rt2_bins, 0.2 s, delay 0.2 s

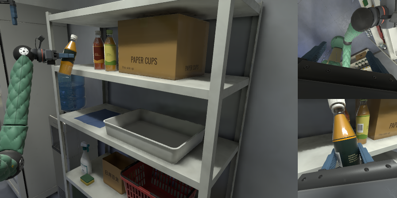R 900 -346 437, 45 -89 -5, -88 -45 14, 54. L 730 -119 584, 0 0 -100, 0 -100 0, 110. Camera -179 -658 486, 96 -10 -26, -10 -99 2

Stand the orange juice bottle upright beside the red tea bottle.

0 160 116 142 118 112 143 155 128 128 128 128 128 128 0
